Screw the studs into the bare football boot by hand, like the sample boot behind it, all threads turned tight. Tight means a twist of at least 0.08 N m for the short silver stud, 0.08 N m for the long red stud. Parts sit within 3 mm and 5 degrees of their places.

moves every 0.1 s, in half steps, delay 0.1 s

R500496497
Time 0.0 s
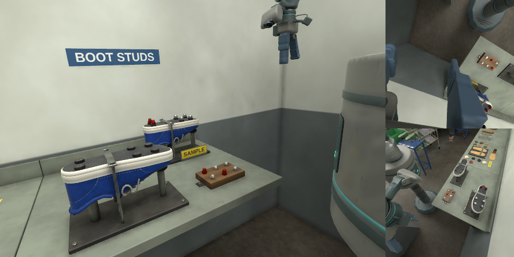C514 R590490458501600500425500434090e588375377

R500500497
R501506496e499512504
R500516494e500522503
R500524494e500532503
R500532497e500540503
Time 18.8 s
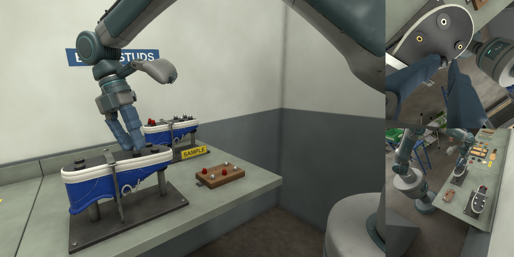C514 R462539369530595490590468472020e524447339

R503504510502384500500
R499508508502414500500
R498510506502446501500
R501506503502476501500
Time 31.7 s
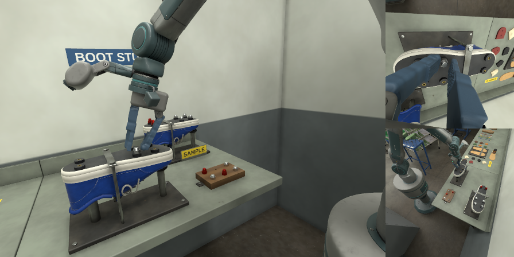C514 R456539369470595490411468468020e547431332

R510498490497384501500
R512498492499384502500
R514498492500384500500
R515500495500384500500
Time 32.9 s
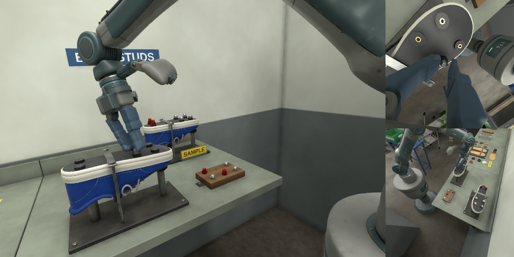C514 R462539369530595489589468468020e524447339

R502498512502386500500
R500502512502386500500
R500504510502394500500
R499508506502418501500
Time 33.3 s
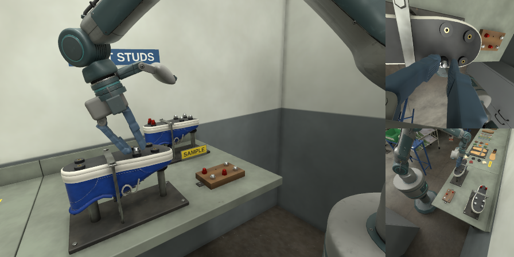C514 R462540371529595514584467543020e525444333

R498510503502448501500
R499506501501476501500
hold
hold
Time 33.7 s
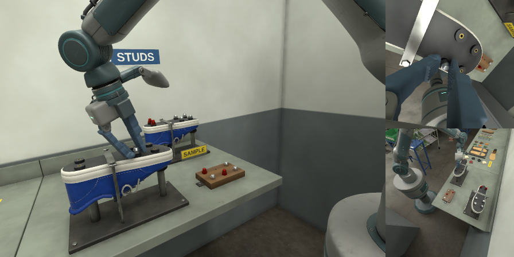C514 R461542372523594524566467568020e528441329

R504496499498502501489
hold
R503496500500500500500
hold
R503496500
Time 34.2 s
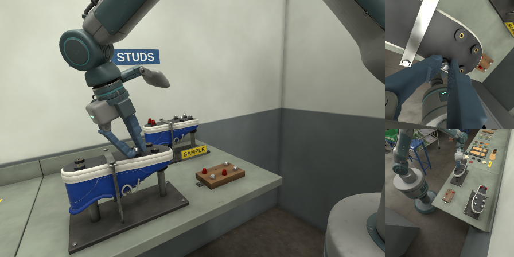C514 R461542372522595523566468568016e528441329

hold
R503496500500504500500
R505496496500540500504
R506496492498588501500
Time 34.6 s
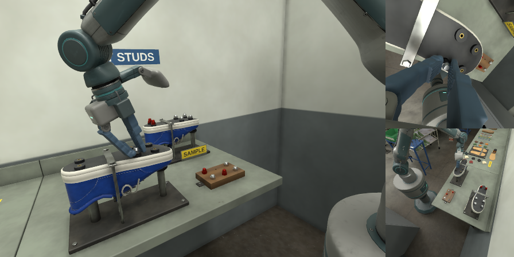C514 R461542372524594523568467566015e528441329

R507498490499618501500
R505498489500626500500
R502498490500626500500
R499498490500626500500
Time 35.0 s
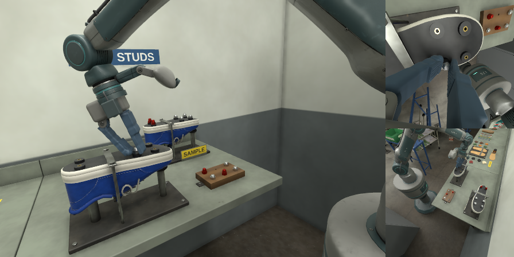C514 R462542369532595498595468495015e523446335

R497498490500626500500
R496496493500626500500
R494496494500626500500
R493496496500626500500
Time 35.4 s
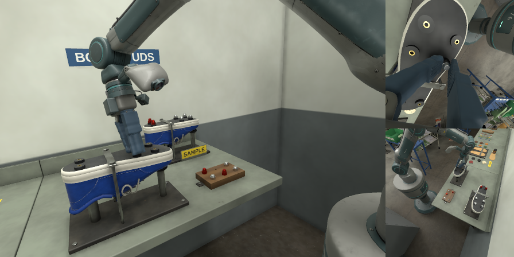C514 R461542367519595474556468424015e525447342

R492496497500626500500
R493496502500628500500
R494496503500626500500
R495496506500626500500
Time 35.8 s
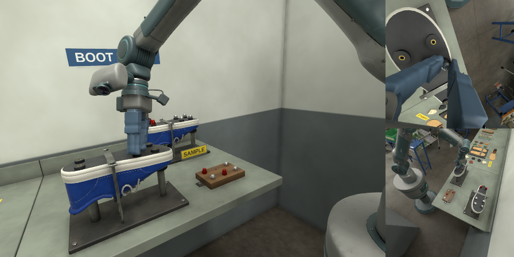C514 R458542367491595469475468409015e535440342

R496496508500626500500
R496496509500626500500
R500496508500616500500
R502496508500606500500
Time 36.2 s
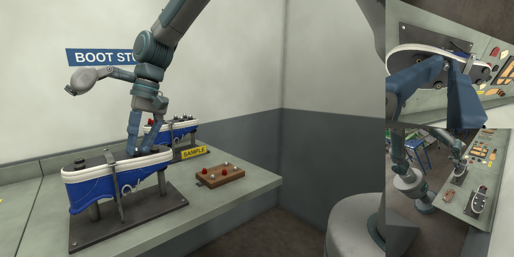C514 R456542369470595487414468461015e544433336

R503496508500598500500
R505496507500592500500
R506496506498588500500
R507496505498586500500
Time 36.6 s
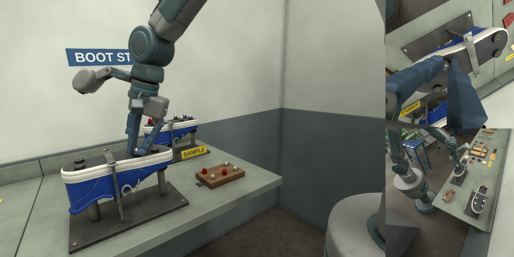C514 R456542370469595509409468525015e548430330

R507496504498586501500
R508496503500586500500
R509496503500590500500
R510496502500598500500
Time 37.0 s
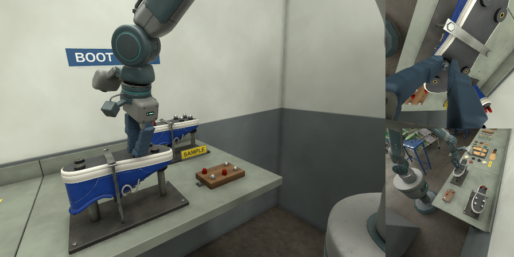C514 R457542372480595525440468573015e546430326

R510496500499596502510
R507496499499562502505
hold
hold
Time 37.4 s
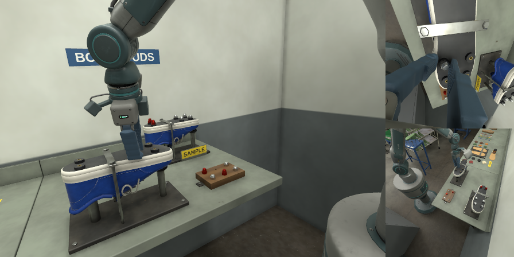C514 R458542373495595532487467594022e540433326

hold
hold
R502492500500480500500
R498486500500458500500
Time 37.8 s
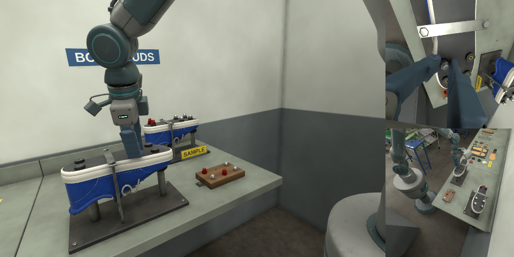C514 R458542373495595532486467593020e539433326

R496484499500432500500
R494488498500412500500
R495492497500406500500
R496494495502408501500
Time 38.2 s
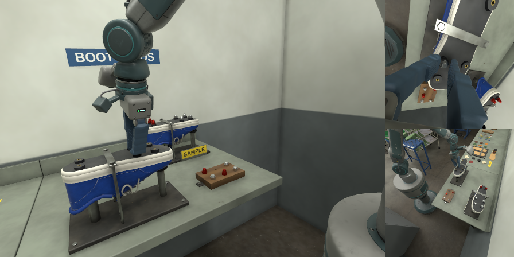C514 R457540372481595526441468574020e545430326

R496496493500410503500
R499496491499412503500
R500498491500412500500
R502498491500410500500
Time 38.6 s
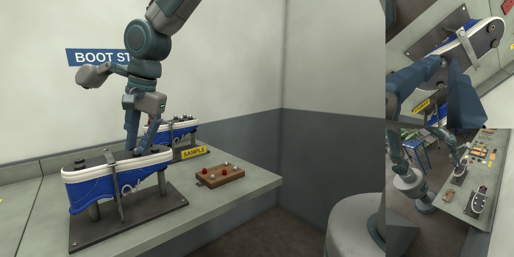C514 R456539371469595509409467526020e549429328

R503498490500404500500
R504496488500398500500
R507496487500388500500
R509498488498382499500
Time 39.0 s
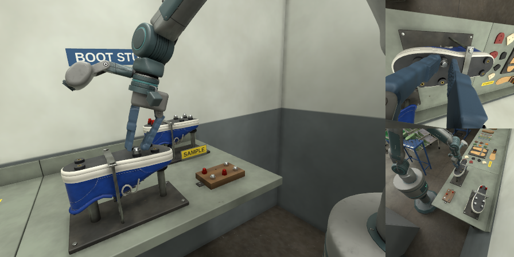C514 R456539368470595488413468462020e547431333

R511500490497378501500
R513498493499376501500
R515498493500376500500
R515498495500376500500
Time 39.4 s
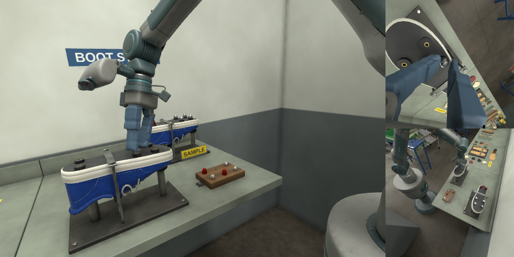C514 R458539367490595469473468409020e539437340

R516500498500376498500
R516500504500376498500
R515500505501376498500
R514502508502378501500
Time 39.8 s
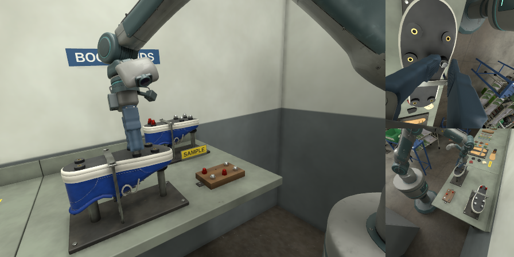C514 R461540367517595473553468421020e529445342

R510506507501396501500
R506512506502424499500
R502510505501456497500
hold
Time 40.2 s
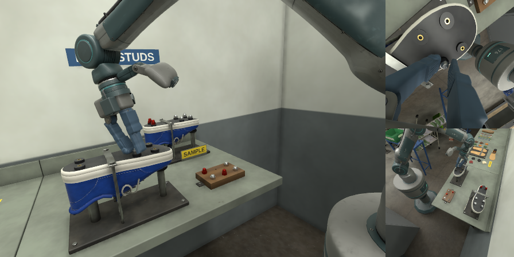C514 R462542369531595490590468470020e524447339

R502498501500496502500
R504496499500500502500
R504496499500500500489
hold
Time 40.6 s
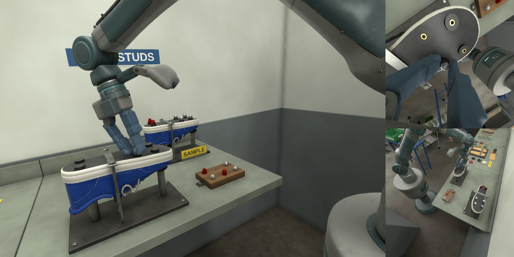C514 R462542369531595491591468474020e523447338

hold
hold
R504498499500502502500
R503496497500530502500
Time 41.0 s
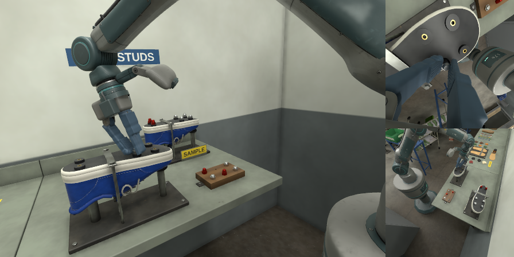C514 R462542369531595491591467474015e523448338

R501496494500574500500
R498496492500606500504
R497496493500618500500
R494496495500620500500
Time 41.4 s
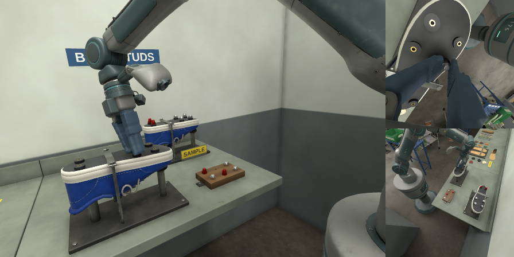C514 R461542368522595477565468431015e525447341

R493496496500620500500
R494496499500620500500
R493496502500618500500
R494496503498618500500
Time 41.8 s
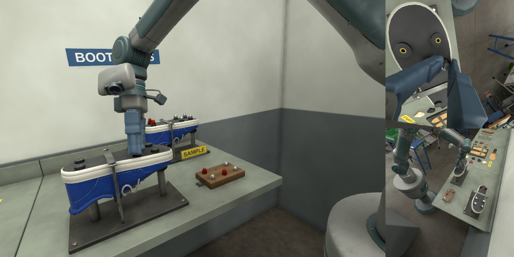C514 R459542367497595468492468405015e533442343

R495496507498618500500
R496496508500618500500
R496496509500618500500
R498496510499614499500
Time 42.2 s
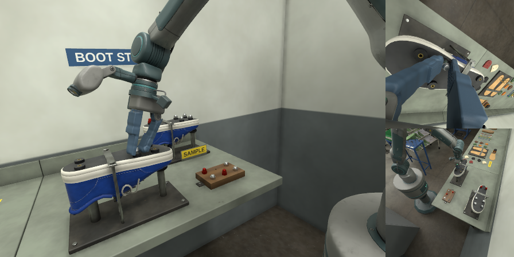C514 R457542368474595481425468442015e542435338

R500496510498606499500
R502496510500600500500
R504496509500594500500
R506496508500588502500
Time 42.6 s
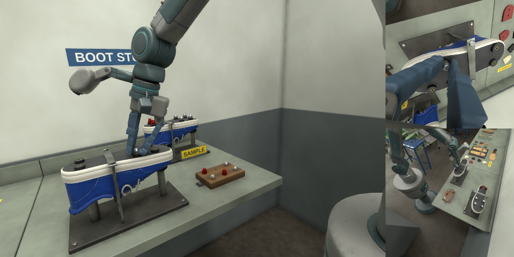C514 R456542370468595503406468508015e547430331

R507496507498586502500
R508496506498588501500
R509496505497588499500
R509496504500582500500
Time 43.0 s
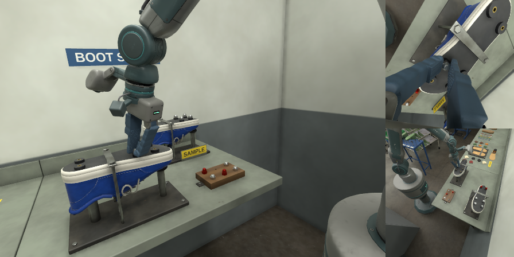C514 R457542371476595521428468561015e547430327

R508496503500574500500
R507496501499562502500
R507498500499548502500
R504498500499530502500
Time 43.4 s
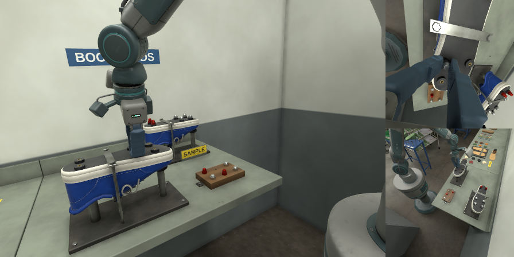C514 R458542372488595530465467588015e543431326

hold
hold
R503500499500502500510
R503500499500502500507
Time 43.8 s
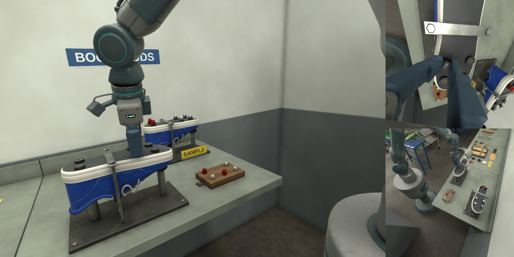C514 R458542372490594531472467590015e541432326

hold
hold
R503498497
R503484497
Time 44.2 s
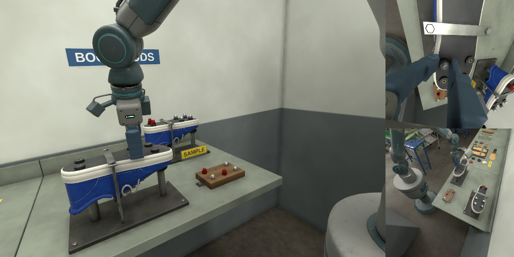C514 R458542373491594532473467590022e541432325

R503466497498498499500
R510444502498484499500
R518432509496464499500
R538430524494442498500
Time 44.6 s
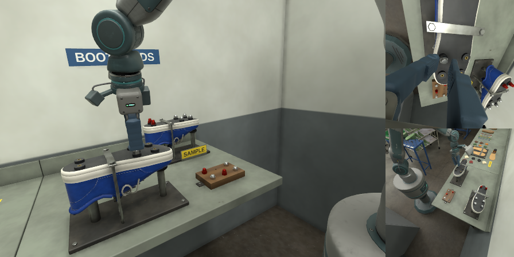C514 R459534373489595530466468589022e544430325

R558436536493426496500
R579456547493418496500
R592478553494416495500
R596504557496416493500
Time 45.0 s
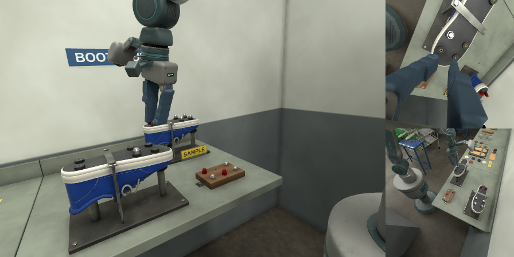C514 R472524380480596517426474561022e558425325

R597524557497414492500
R598546553499412492500
R592562547499412490500
R581578541501412490500
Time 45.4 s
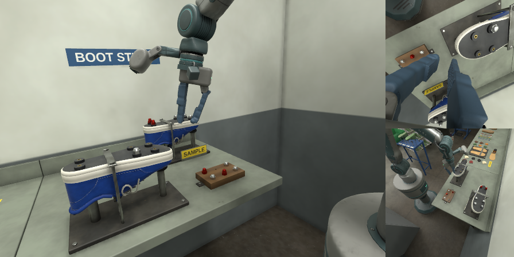C514 R491530391479598502403479508022e565424330

R571592535502412490500
R560602526504412491500
R549604517506412489500
R534598509507416490500
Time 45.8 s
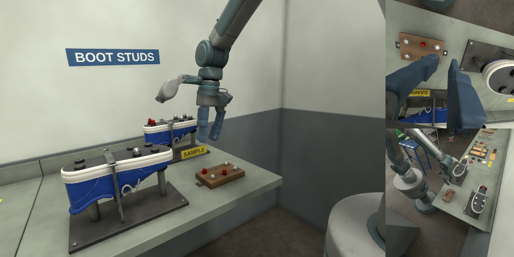C514 R504550398487599493415485449022e561429342

R525586504508420493500
R514570500507438496500
R507554500503466498500
R503532498502486499500
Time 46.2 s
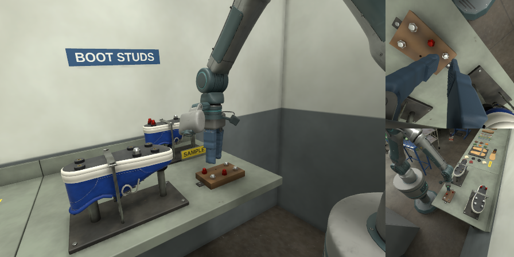C514 R509567400495600493450491414022e554435351

R502512499
hold
hold
hold
hold
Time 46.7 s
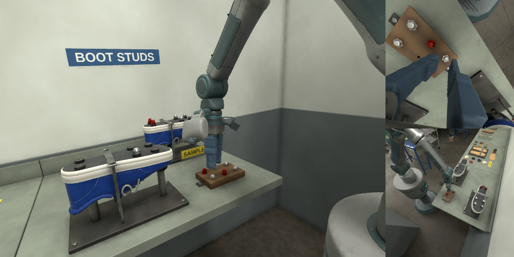C514 R509570400496600493453491412022e552437354

R499498498
hold
hold
R501498497
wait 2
R500514496
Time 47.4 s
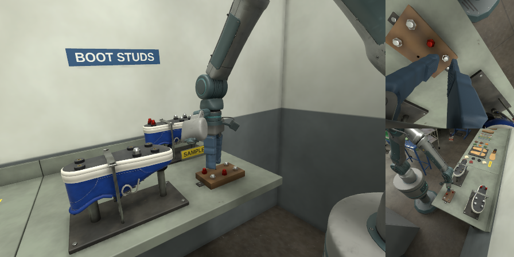C514 R508570400496600493453491412022e552437354

R495538491
R495550491
R498540496
R502524499
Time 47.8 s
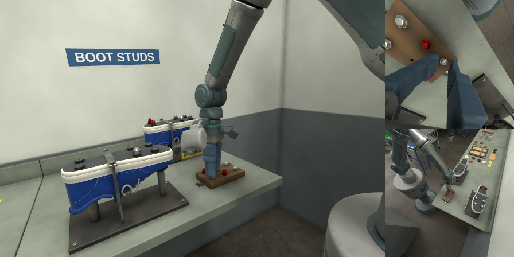C514 R508578398496600492453491412022e549440356

R503516501
R502510499
R502504499
hold
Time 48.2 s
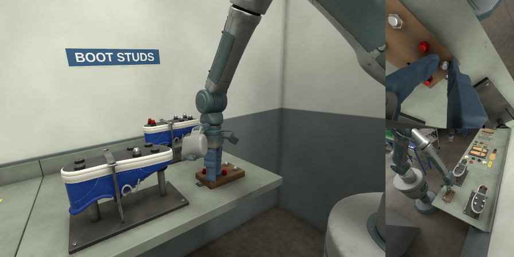C514 R508581399496600493453491412022e547442359

hold
R500502500502500499487
hold
hold
hold
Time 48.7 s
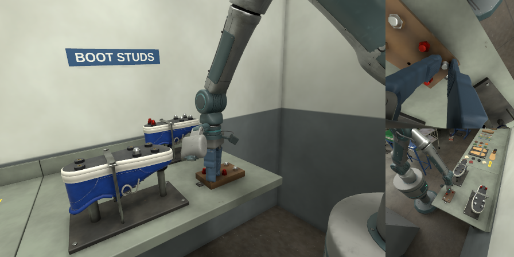C514 R508581399496600493453492412013e547442359

R501498497
R501482497
R501462497498494501500
R501436497500472500500
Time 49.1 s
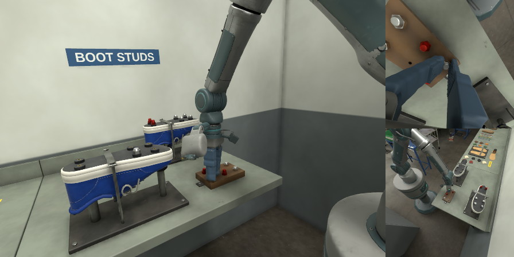C514 R508579399496600493453492412013e547441358

R500420496500444500500
R497402493500416500500
R491390490500398500500
R479382491500390498500
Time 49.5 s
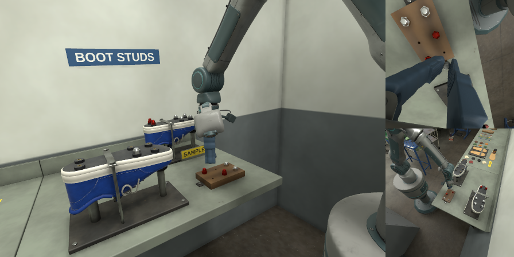C514 R508562398499600492496492400013e553435351

R467384488500388498500
R448390484499388498500
R434398480498388499500
R417414476500388500500
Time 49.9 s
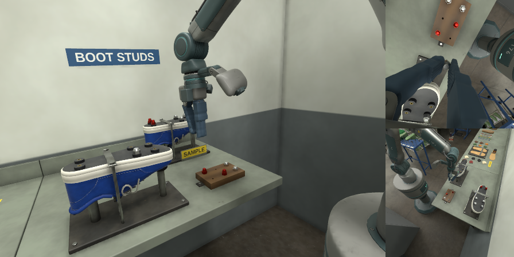C514 R500539395506600494568491427013e555430342

R406428472500386500500
R394448469502386499500
R388464468500388500500
R384482467500388502500
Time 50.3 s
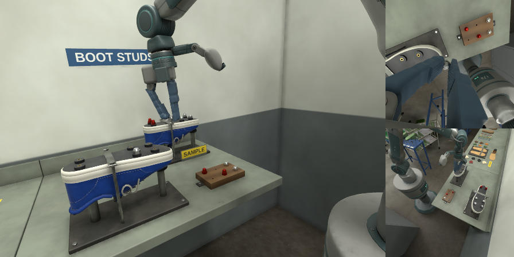C514 R480526390510600500599490499013e548432338

R389496470500390502500
R403510474501394503500
R422518480501406503500
R446522484500438503500
